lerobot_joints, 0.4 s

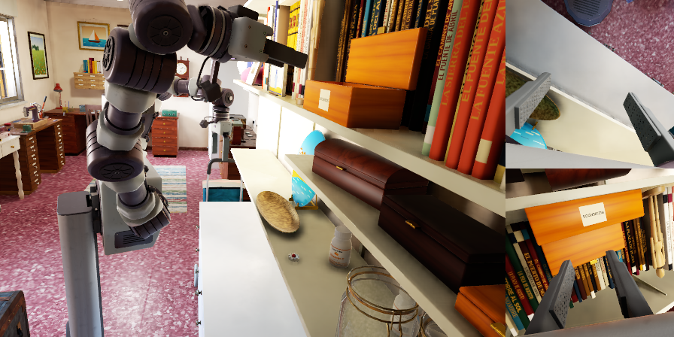R joints 28 141 -21 35 7 88 143, 236 -619 545, 98 11 -18, -11 99 0, 43. L joints 160 13 -127 93 -76 66 155, 421 119 187, 0 0 -100, 0 100 0, 104. Torso joints 933. Camera -92 -1107 532, 46 84 -29, 88 -46 6
{"right_j1.pos": 27.6, "right_j2.pos": 141.1, "right_j3.pos": -21.4, "right_j4.pos": 34.6, "right_j5.pos": 7.3, "right_j6.pos": 88.5, "right_j7.pos": 142.8, "right_grip.pos": 42, "left_j1.pos": 159.9, "left_j2.pos": 12.5, "left_j3.pos": -127.3, "left_j4.pos": 93.2, "left_j5.pos": -76.3, "left_j6.pos": 66.0, "left_j7.pos": 154.8, "left_grip.pos": 100, "t1.pos": 933.0}

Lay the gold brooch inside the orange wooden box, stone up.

{"right_j1.pos": 27.6, "right_j2.pos": 141.1, "right_j3.pos": -21.4, "right_j4.pos": 34.7, "right_j5.pos": 7.3, "right_j6.pos": 88.4, "right_j7.pos": 142.8, "right_grip.pos": 42, "left_j1.pos": 159.9, "left_j2.pos": 12.5, "left_j3.pos": -127.3, "left_j4.pos": 93.1, "left_j5.pos": -76.3, "left_j6.pos": 66.0, "left_j7.pos": 154.8, "left_grip.pos": 100, "t1.pos": 933.0}
